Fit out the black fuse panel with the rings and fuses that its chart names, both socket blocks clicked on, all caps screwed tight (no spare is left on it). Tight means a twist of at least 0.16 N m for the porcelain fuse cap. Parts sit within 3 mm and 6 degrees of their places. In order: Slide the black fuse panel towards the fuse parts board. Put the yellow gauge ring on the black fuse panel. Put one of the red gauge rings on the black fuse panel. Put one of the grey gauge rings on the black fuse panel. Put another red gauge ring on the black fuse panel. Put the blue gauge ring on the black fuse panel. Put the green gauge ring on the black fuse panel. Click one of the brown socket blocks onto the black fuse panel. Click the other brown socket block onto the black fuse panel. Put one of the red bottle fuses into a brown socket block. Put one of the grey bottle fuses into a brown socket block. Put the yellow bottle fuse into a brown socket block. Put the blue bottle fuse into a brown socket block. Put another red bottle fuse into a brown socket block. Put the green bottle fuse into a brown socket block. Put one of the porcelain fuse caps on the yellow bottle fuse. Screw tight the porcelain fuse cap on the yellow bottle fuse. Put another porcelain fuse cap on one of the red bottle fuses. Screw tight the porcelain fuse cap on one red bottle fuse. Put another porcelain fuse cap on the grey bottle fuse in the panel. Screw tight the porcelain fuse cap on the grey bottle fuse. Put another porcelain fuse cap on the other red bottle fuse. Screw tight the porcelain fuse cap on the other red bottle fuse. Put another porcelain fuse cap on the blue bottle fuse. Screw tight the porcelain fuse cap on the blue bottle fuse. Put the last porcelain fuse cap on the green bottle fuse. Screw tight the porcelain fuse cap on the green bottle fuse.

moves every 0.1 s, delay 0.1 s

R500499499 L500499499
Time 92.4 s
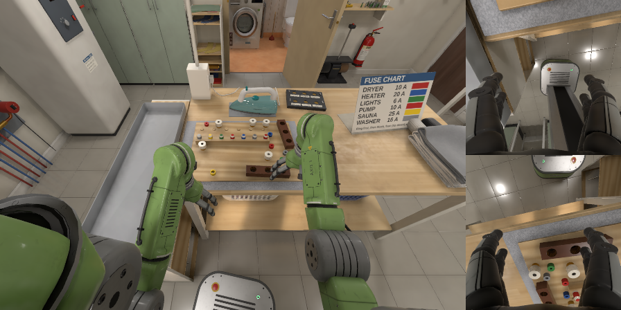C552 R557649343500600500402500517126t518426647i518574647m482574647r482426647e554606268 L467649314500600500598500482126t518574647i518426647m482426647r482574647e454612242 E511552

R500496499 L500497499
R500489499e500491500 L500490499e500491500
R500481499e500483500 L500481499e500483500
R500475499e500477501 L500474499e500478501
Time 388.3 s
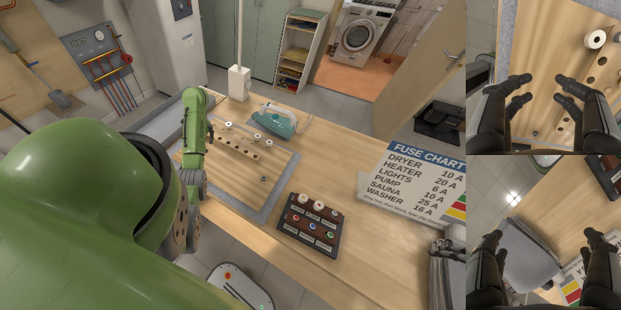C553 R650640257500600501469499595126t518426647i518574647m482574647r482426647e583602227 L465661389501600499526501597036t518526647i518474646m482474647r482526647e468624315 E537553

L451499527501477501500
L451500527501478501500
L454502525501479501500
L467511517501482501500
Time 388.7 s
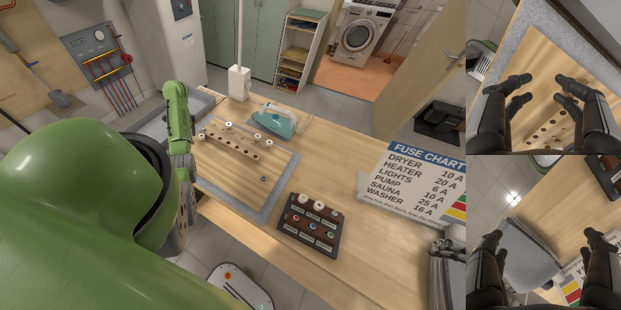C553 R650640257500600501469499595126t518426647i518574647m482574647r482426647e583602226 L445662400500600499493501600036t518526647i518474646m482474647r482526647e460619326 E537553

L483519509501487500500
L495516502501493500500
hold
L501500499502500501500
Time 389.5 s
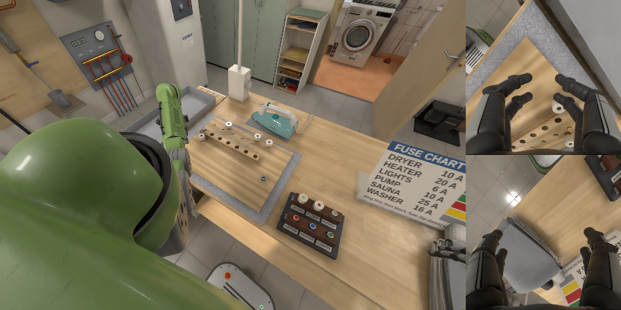C553 R650640257500600500469500595126t518426647i518574647m482574647r482426647e583602226 L438668404500600500478500597036t518526647i518474646m482474647r482526647e455618330 E537553

L501499498
hold
hold
hold
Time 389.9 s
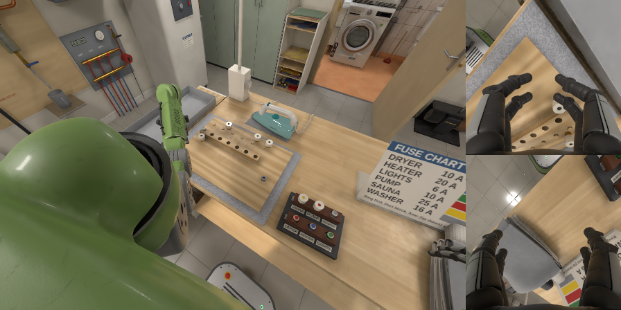C553 R650640257500600500469500595126t518426647i518574647m482574647r482426647e583602226 L438668404500600500478500597036t518526647i518474646m482474647r482526647e455618329 E537553

hold
B499502494
B497507483
B494512470
B492517458
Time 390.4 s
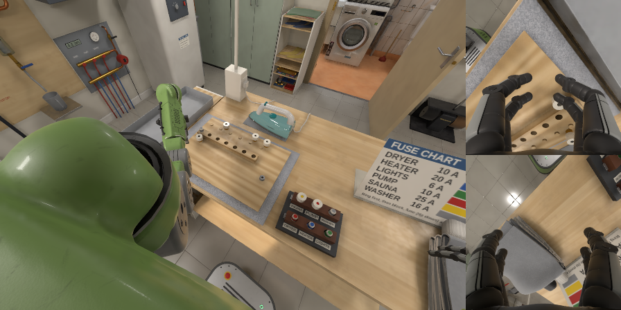C553 R649640257500600500469500595126t518426647i518574647m482574647r482426647e583602227 L438668404500600500478500597036t518526647i518474646m482474647r482526647e454618329 E537553

B490521448
B489526438
B487529430
B487531424
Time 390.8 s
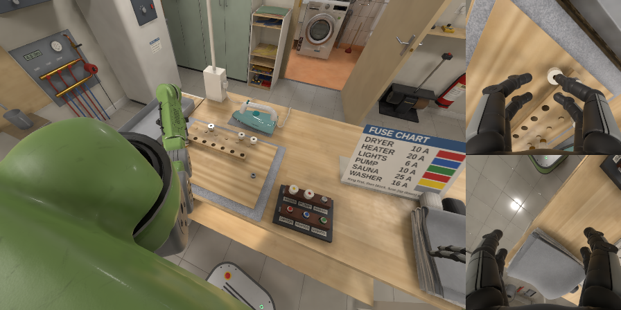C553 R650640257500600501469499595126t518426647i518574647m482574647r482426647e585602229 L438668404500600500478500597036t518526647i518474646m482474647r482526647e454618328 E537553

B486532420
B486533419
B486534418
B487533420
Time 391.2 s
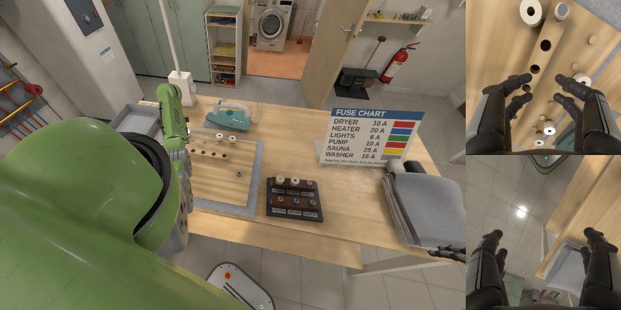C553 R650640257500600500469499595126t518426647i518574647m482574647r482426647e585602229 L438668404500600500478500597036t518526647i518474646m482474647r482526647e454618328 E537553

B487531424
B488528431
B489524439
B491520449
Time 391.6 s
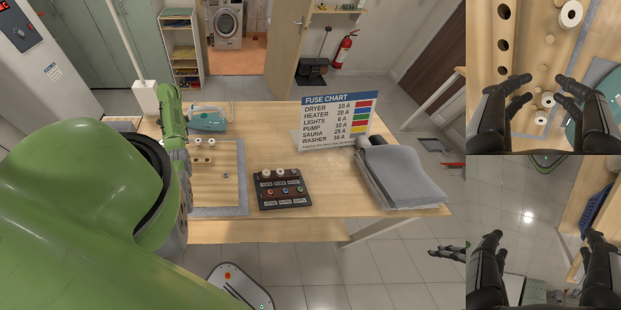C553 R650639257500600501469499595126t518426647i518574647m482574647r482426647e585602228 L438668404500600500478500597036t518526647i518474646m482474647r482526647e455618328 E537553

B492516460
L501498498500500500500 B495512472
B497506484
hold
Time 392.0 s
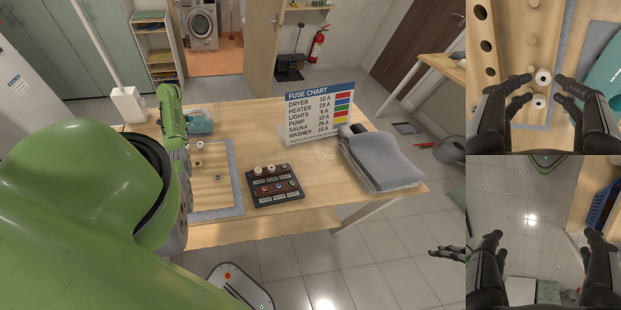C553 R650640257500600501469499595126t518426647i518574647m482574647r482426647e584602227 L438668404500600500478500597036t518526647i518474646m482474647r482526647e456618329 E537553

hold
hold
hold
hold
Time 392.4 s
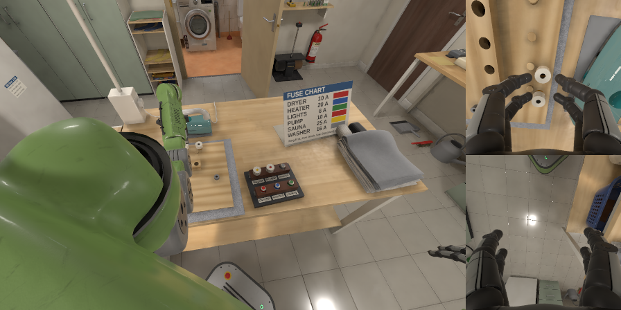C553 R650640257500600500469500595126t518426647i518574647m482574647r482426647e583602226 L438668404500600500478500597036t518526647i518474646m482474647r482526647e455618329 E537553

hold
L498508498500494500500
L497518497500489500500
L498525497500490500500
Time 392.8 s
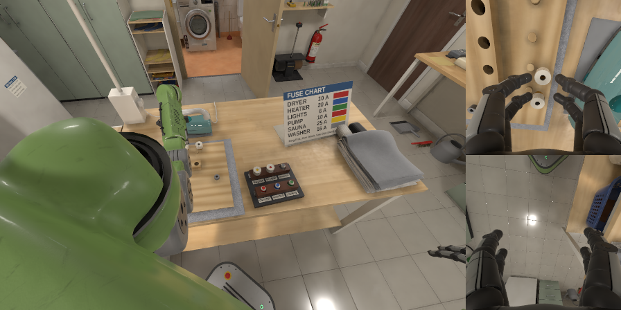C553 R650640257500600500469500595126t518426647i518574647m482574647r482426647e584602226 L438670403500600500473500596036t518526647i518474646m482474647r482526647e455618329 E537553

L499525498501493500500
L500520498
L500513498
L500505499
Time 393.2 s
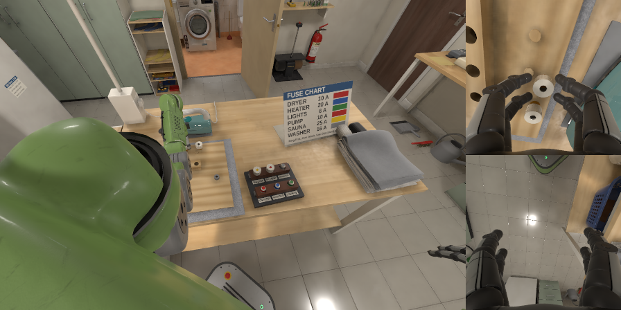C553 R650640257500600500469500595126t518426647i518574647m482574647r482426647e583602226 L437679403500600500465500593036t518526647i518474646m482474647r482526647e455621328 E537553

hold
L500499499
hold
Lt500497500i500503500m500503500r500497500
Lt500491500i500508500m500508500r500492500
Lt500496500i500503500m500503500r500497500
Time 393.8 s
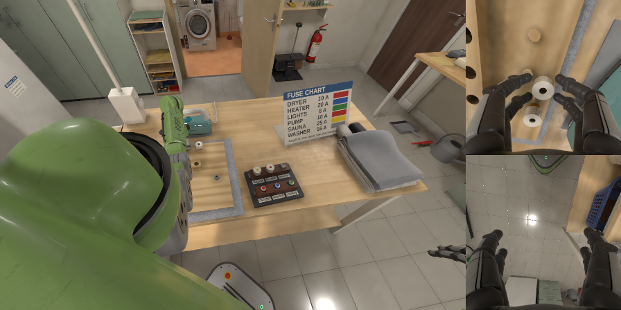C553 R650640257500600500469500595126t518426647i518574647m482574647r482426647e583602226 L437681403500600500465500594036t518526647i518474646m482474647r482526647e455621328 E537553

Lt500495498i500508498m500508498r500492498
Lt500497500i500502500m500502500r500498500
Lt500496500i500504500m500504500r500496500
Lt500497501i500503501m500503501r500497501
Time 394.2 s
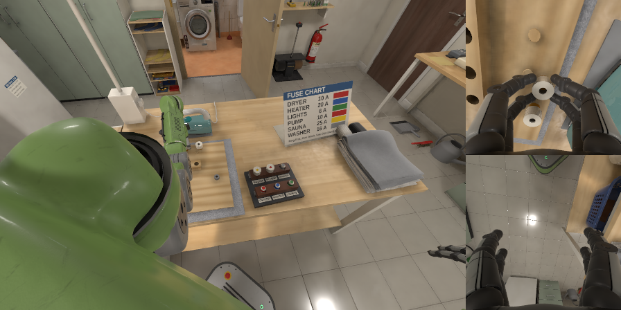C553 R650640257500600500469500595126t518426647i518574647m482574647r482426647e583602226 L437681403500600500465500594020t518518646i518482646m482481646r482518646e455621328 E537553

Li500504500m500504500r500496500
Lt500496498i500505498m500506498r500494498
Lt500493497i500509496m500511496r500490496
L500497498i500509496m500511495r500489495
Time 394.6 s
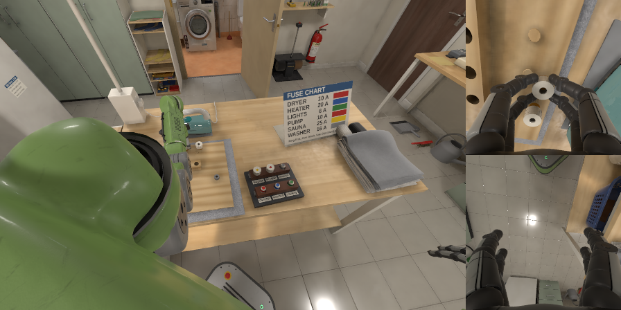C553 R650640257500600500469500595126t518426647i518574647m482574647r482426647e583602226 L437681403500600500465500594014t518515647i518485646m482483647r482516647e455621328 E537553

L501487498500498500500m500511496
L504477496500495500500t500494498i500509497m500511496r500489496
L515469489500487500500t500493497i500510496m500512495
L527468482500479500500t500491496i500512495m500514494r500487494
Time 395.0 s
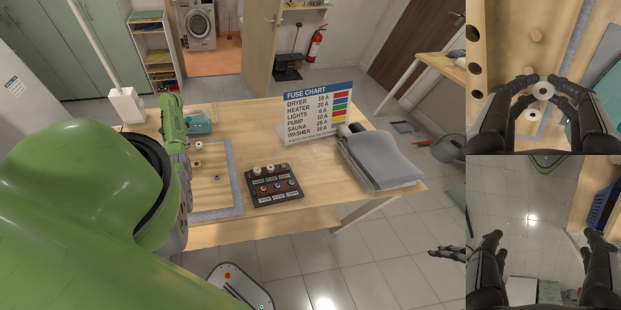C553 R650640257500600500469500595126t518426647i518574647m482574647r482426647e584602226 L438676403500600500462500592012t518514646i518486645m482485646r482515646e456621327 E537553

L540474482499474500500t500490496i500513495m500515494r500484494
L549482485499472499500i500514494m500516493r500484493
L554490487499471499500t500490496
L554495487499470499500
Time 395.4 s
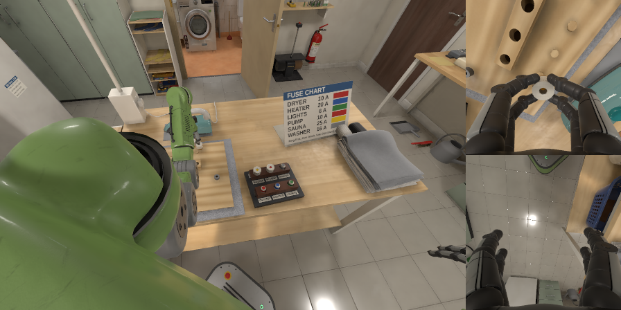C553 R650640257500600500469500595126t518426647i518574647m482574647r482426647e583602227 L452666397500600501434499575010t519513645i518487645m482485645r482514645e462625323 E537553

L554497487499469500500
L554498487499469500500
L554498486499468499500
Re501501501 L553498485499468499500e521500493
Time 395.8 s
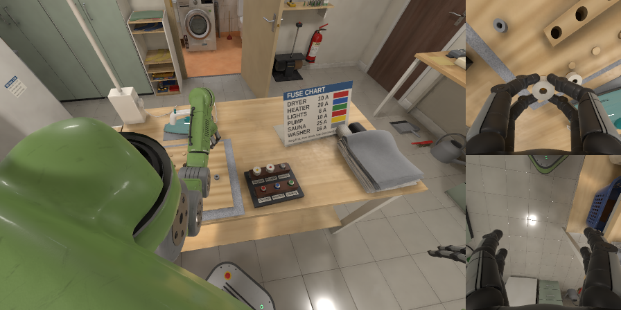C553 R650640257500600500469500595126t518426647i518574647m482574647r482426647e583602226 L474664392499600501408499540010t519512645i518487645m482485645r482514645e471628319 E537553

L552498485500468499500
L552498485500468499500
L552498484500467499500
L552497485499467499500
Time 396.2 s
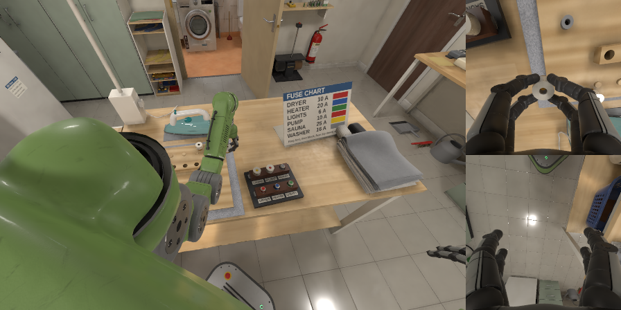C553 R650641257500600500469500595126t518426647i518574647m482574647r482426647e583603227 L496665387500600501400500495010t519512645i518487645m482485645r482514645e480630316 E537553

L552498484499468500500
L552497484500468500500
L552497484500469499500
L551497484500469499500
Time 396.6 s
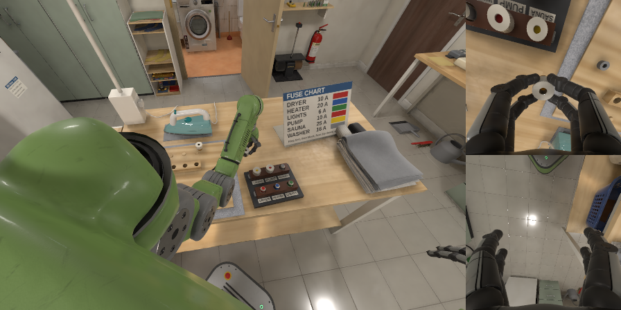C553 R650641257500600500469500595126t518426647i518574647m482574647r482426647e583603226 L518664381499600500413499451010t519512645i518487645m482485645r482514645e489629315 E537553

L551497484500470499500
L551497484500471499500
L551497484500472499500
L549497484500473499500
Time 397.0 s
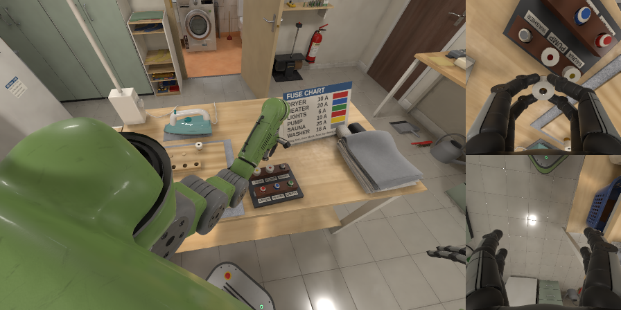C553 R650641257500600500469500595126t518426647i518574647m482574647r482426647e583603227 L539664375499600500441499420010t519512645i518487645m482485645r482514645e499627315 E537553

L541497486501478499500
L531497490501484499500
L516498494500491499500
hold
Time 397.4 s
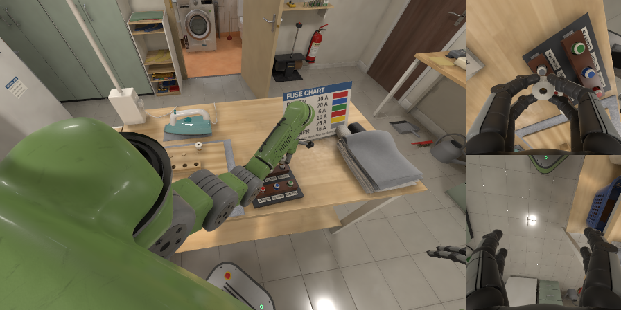C553 R649641257500600500469500595126t518426647i518574647m482574647r482426647e583603227 L557663370499600500468500405010t519512645i518487645m482485645r482514645e508623314 E537553

Lt499493497i501511495m501513495r501487495
Lt499495498i501508497m501510497r501490497
L498499500i501508497m501510497r501490497
Li501508497m501510496r501490496
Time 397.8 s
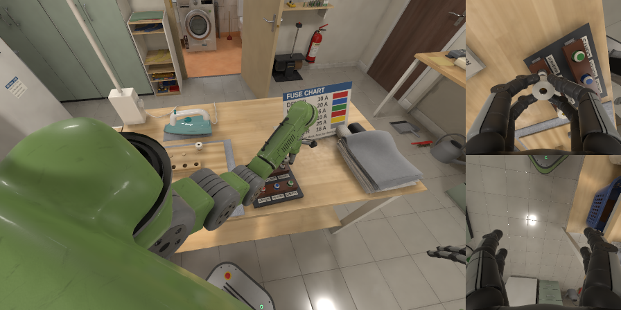C553 R650641257500600500469499595126t518426647i518574647m482574647r482426647e583603226 L559663370500600500471500404011t519513645i518486645m482485645r482515645e509622314 E537553

L499504500i501508497m501511496r501490496
L500513500i501508497m501511496r501490496
L500516501i501508497m501510496r501490496
L499509500t500493497i501509496m501511495r501489495
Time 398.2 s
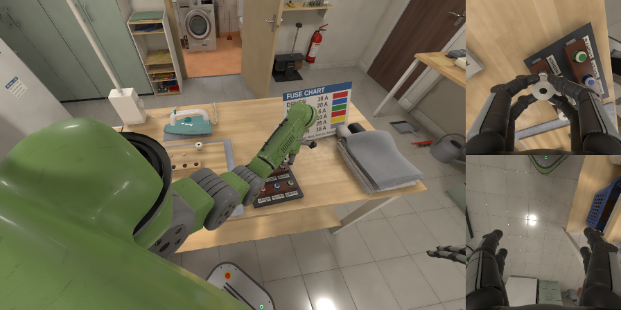C553 R650641257500600501469499595126t518426647i518574647m482574647r482426647e583603227 L559666370500600500471500404011t518513646i518486645m482485646r482515646e509622314 E537553

Lt500492496i501511495m501513494r501487494
Lt499494497i501508497m501510496r501490496
Li501508497m501510496r501490496
Li501508497m501510496r501490496
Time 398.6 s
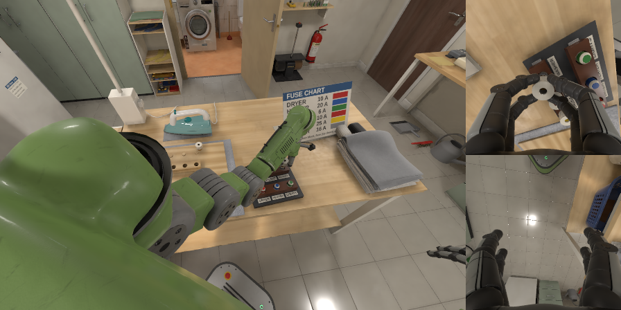C553 R650641257500600500469499595126t518426647i518574647m482574647r482426647e583603226 L559668370500600500471500404011t518513645i518486645m482485645r482514645e508623314 E537553

Lt500494498i501508497m501510496r501490496
L498499500i501508497m501511496r501490496
Li501508497m501511496r501490496
Li501508497m501510496r501490496
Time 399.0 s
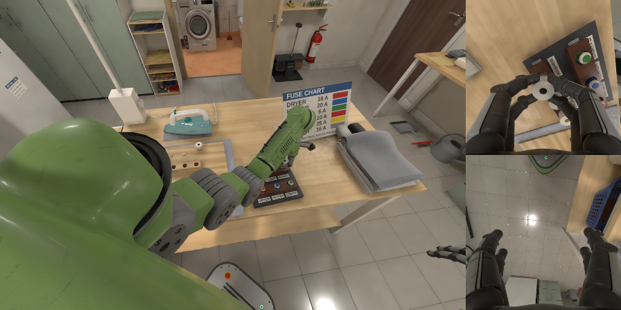C553 R650641257500600500469499595126t518426647i518574647m482574647r482426647e583603227 L559668370500600500471500404011t518513645i518486645m482485645r482515645e508623314 E537553

Li501508497m501510496r501490496
Li501508497m501510496r501490496
Li501508497m501510496r501490496
L499503499i501508497m501510496r501490496
L499508499i501508497m501510496r501490496
L498511499i501508497m501510496r501490496
L498510499i501508497m501510496r501490496
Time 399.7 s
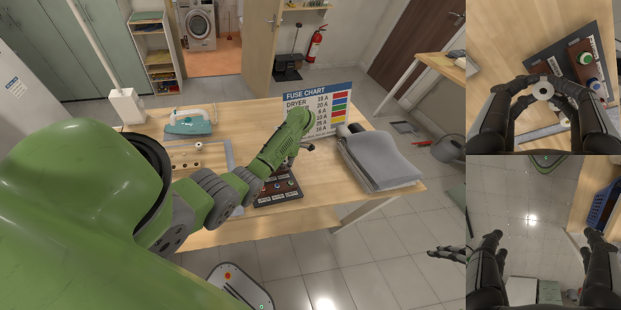C553 R650641257500600501469499595126t518426647i518574647m482574647r482426647e583603227 L559670370500600500471500404011t518513645i518486645m482485645r482515645e508623314 E537553

L498507499i501508497m501510496r501490496
L498504499i501508497m502510496r501490496
L499502499i502508497m502510496r502490496
L499502499i502508497m502510496r502490496
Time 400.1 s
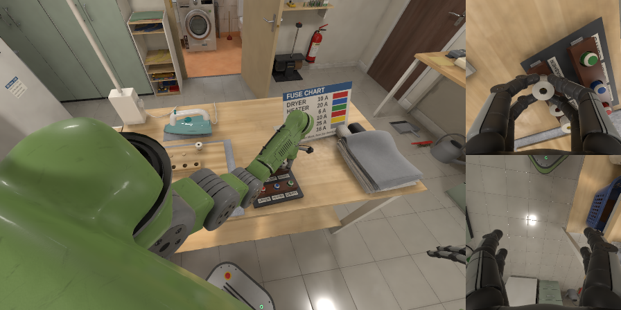C553 R650641257500600500469499595126t518426647i518574647m482574647r482426647e583603226 L559673370500600500471500404011t518513645i518486645m482485645r482515645e508624313 E537553

L499502500i502508497m502510496r502490496
L498502500i502508497m502510496r502490496
Lt499493497i502509496m502511496r502489496
Lt499492497i502511496m502513496r502487495
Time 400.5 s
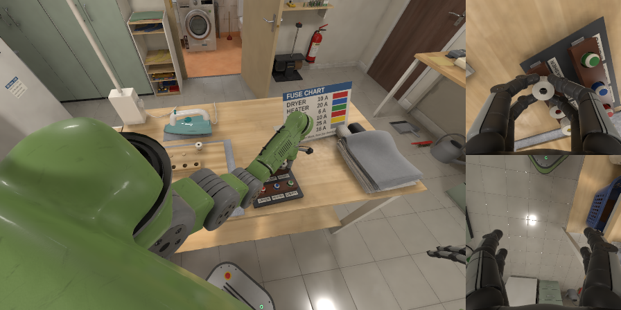C553 R649641257500600501469499595126t518426647i518574647m482574647r482426647e583603227 L559674370500600500471500404011t518513645i518486645m482485645r482515645e508624313 E537553

Lt499490496i502513495m502515495r502485494
Li502514494m502516494r502484493
L498500500500504500500i502514495m502516494r502484494
L498501500500523500500i502513495m502515494r502484494
L498501499500543500500i502513495m502515494r502484494
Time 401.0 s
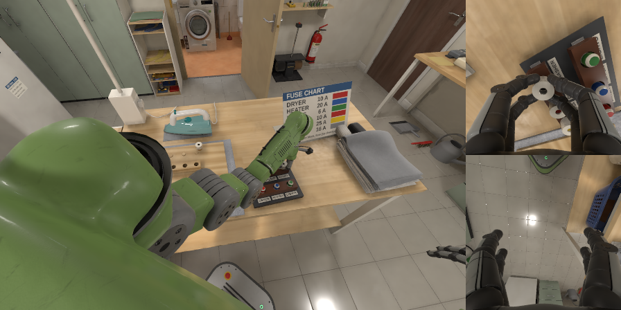C553 R650641257500600501469499595126t518426647i518574647m482574647r482426647e583603227 L559674370500600500469500405010t518513645i518487645m482485645r482514645e508624314 E537553

L498501499500555500500i502513494m502515494r502484493
L498501500500558500500i502513494m502515494r502484493
L498501500500558500500i502513494m502515494r502484493
L498501500500557500500i502513495m502515494r502484494
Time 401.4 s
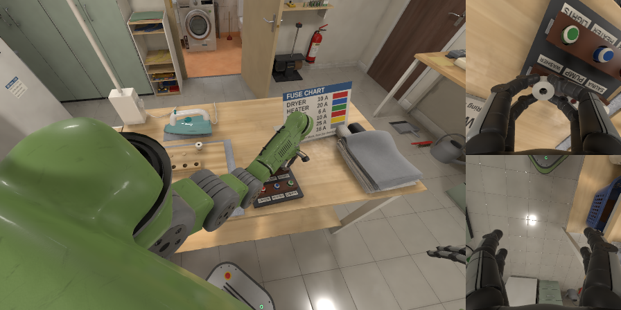C553 R650641257500600501469499595126t518426647i518574647m482574647r482426647e583603227 L559674370500600500416500446010t518513645i518487645m482485645r482514645e508624313 E537553

L498501500500558500500i502513495m502515494r502484494
L499501500500558500500i502513495m502515494r502484494
L499501500500558500500i502514495m502515494r502484494
L499501500500558500500i502513494m502515494r502484493
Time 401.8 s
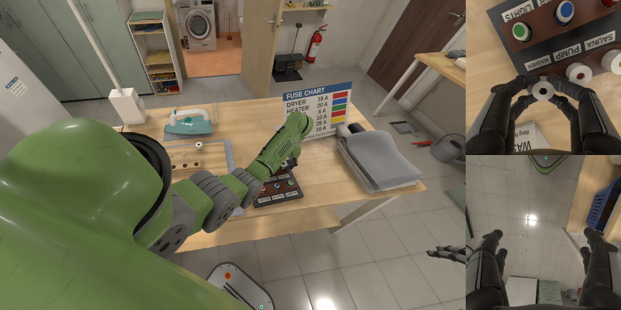C553 R650641257500600501469499595126t518426647i518574647m482574647r482426647e583603227 L559674370500600500403500524010t518513645i518487645m482485645r482514645e508624314 E537553

L499501500500558500500i502513494m502515494r502484493
L499501500500558500500i502513494m502515494r502484493
L499501500500557500500i502513495m502515494r502484494
L499501499500558500500i502513495m502515494r502485494
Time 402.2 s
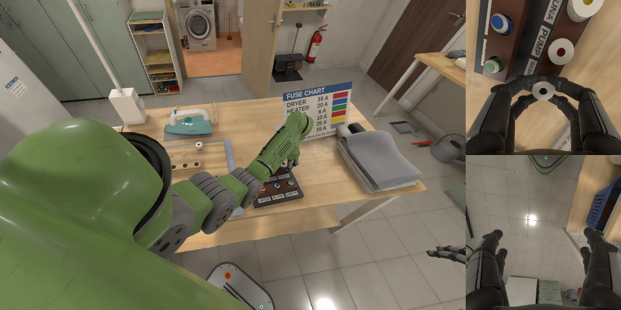C553 R650641257500600501469499595126t518426647i518574647m482574647r482426647e583603227 L559675370500600500451500587010t518513645i518487645m482485645r482514645e508624313 E537553

L499501499500558500500i502513495m502515494r502485494
L499501499500558500500i502514494m502515494r502484493
L499501499500557500500i502514494m502515494r502484493
L499501499500557500500i502514495m502515494r502484494
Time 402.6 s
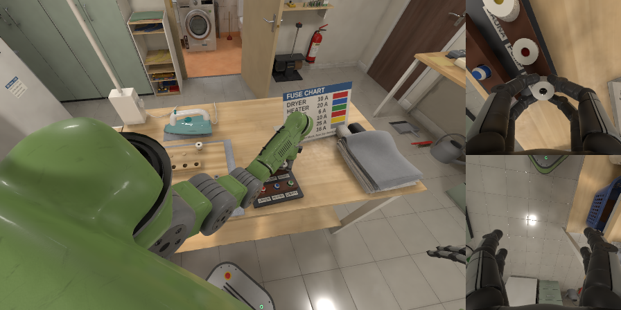C553 R650641257500600500469499595126t518426647i518574647m482574647r482426647e583603227 L559675370500600500530500596010t518513645i518487645m482485645r482514645e508623313 E537553

L499501499500558500500i502513495m502515494r502484494
L499501498500558500500i502514495m502515494r502484494
L499501498500558500500i502514494m502515494r502484493e501502501
L499501498499558500500i502514494m502515494r502484493
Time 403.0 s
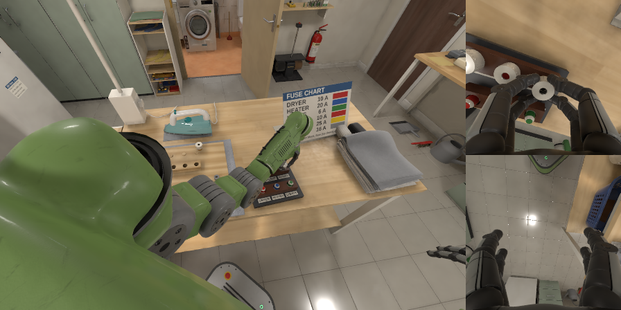C553 R650641257500600501469499595126t518426647i518574647m482574647r482426647e583603227 L559675371500600500590500544010t518513645i518487645m482485645r482514645e508623313 E537553

L499501498499558500500i502514494m502515494r502484493
L498501498500558500500t500490495i502513494m502515494r502484493
L498501498500557499500i502514494m502515494r502484493
L498501499500558500500i502513495m502515494r502484494
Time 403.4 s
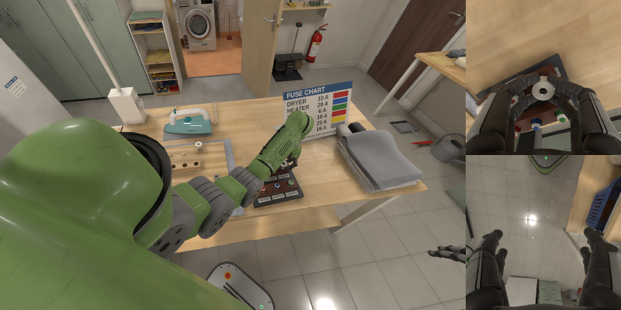C553 R650640257500600500469499595126t518426647i518574647m482574647r482426647e583602226 L559674370500600500594500465010t518513645i518487645m482485645r482514645e508622313 E537553

L498501499500558500500i502514494m502515494r502485493
L498501499500554500500t499490496i502514494m502515494r502484493
L498501499500535500500i502514494m502515494r502484493
Li502514494m502515494r502484493
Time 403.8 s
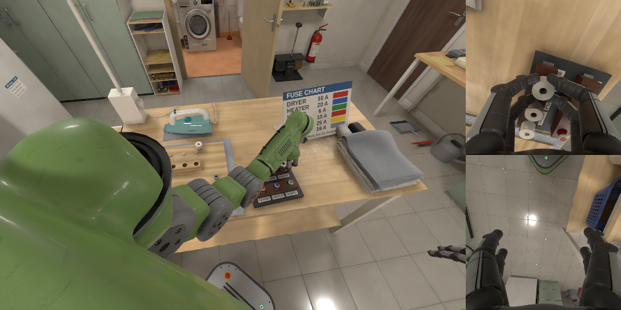C553 R649640257500600501469499595126t518426647i518574647m482574647r482426647e583602227 L559674370500600500540500409010t519513645i518487645m482485645r482514645e508622313 E537553

Li502514494m502515494r502485493
L498500499499500500500i502514494m502515494r502485493
Li502514494m502515494r502485494
Li502514494m502515494r502485494
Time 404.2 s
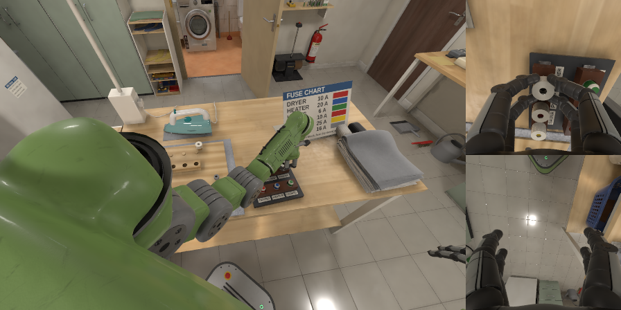C553 R650640257500600501469499595126t518426647i518574647m482574647r482426647e583602227 L559674370500600501529501404010t518513645i518487645m482485645r482514645e508621313 E537553

Lt499493497i501511496m501512496r501488496
Lt500497499i500504499m500504499r500496499
Lt500501500i500499500m500499500r500501500
L498500499t500501500i500499500m500499500
Lt500502500i500499500m500499500r500501500
Lt500502500i500498500m500498500r500502500
L498500499500496500500t500507500i500494500m500494500r500506500
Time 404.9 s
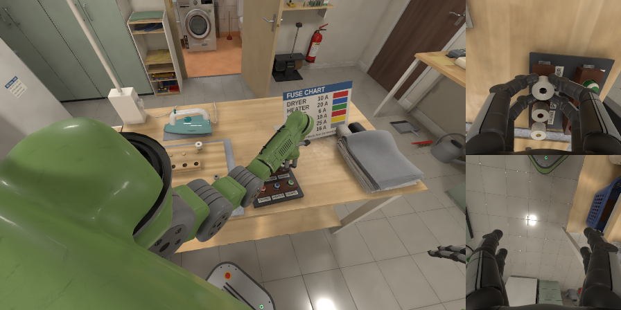C553 R649640257500600501469499595126t518426647i518574647m482574647r482426647e583602227 L559674370499600500528500404014t519515645i518485645m482483646r482516646e508621313 E537553

L498500500500477500500t500509501i500491501m500492501r500509501
L498499500500455500500i500490501r500506501
L499498500501443500500i500495501m500497501
L499499499501441500500
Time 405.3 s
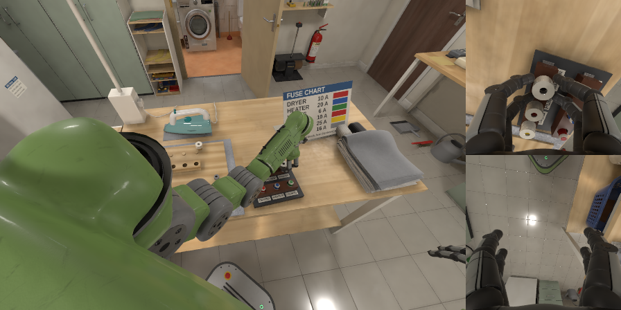C553 R650640257500600501469499595126t518426647i518574647m482574647r482426647e583602227 L559674370499600499556500417031t519523646i518477646m482476646r482523646e508621313 E537553

L499499499500441500500i500501500
L499498500500441500500i500501500
L499499500500441500500
L499499499500441500500
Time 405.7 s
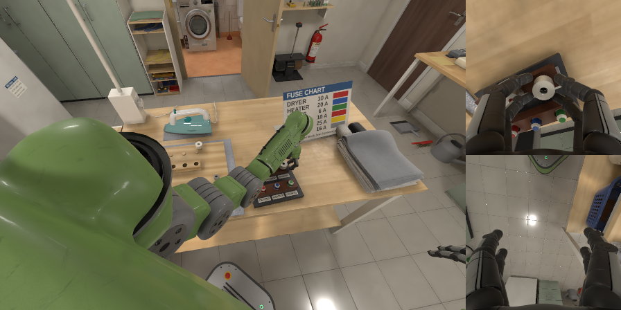C553 R650640257500600501469499595126t518426647i518574647m482574647r482426647e583602227 L559674370500600500599500487033t519524646i518475646m482475647r482524647e508622313 E537553

L498500499500441500500
L498499500500442500500
L499499500500441500500
L499499499500441500500
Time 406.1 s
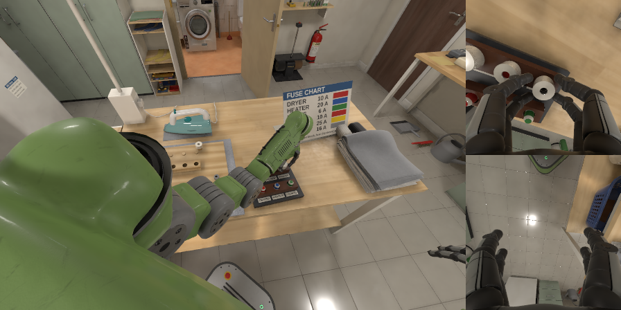C553 R650640257500600500469499595126t518426647i518574647m482574647r482426647e583602227 L559674370500600500577500564033t519524646i518475646m482475647r482524647e507623313 E537553

L499499499500441500500
L499499499500441500500
L499499500500441501500
L499499500500441501500
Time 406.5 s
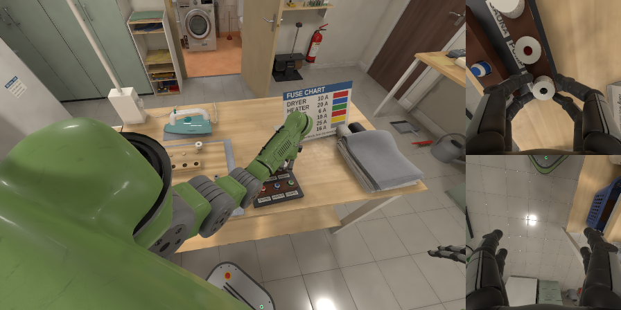C553 R650640257500600500469499595126t518426647i518574647m482574647r482426647e583602227 L559674370501600500504500600033t519524646i518475646m482475647r482524647e507623313 E537553

L498499499500441500500
L498499499500441500500
L498500499500441500500
L499499500500441500500
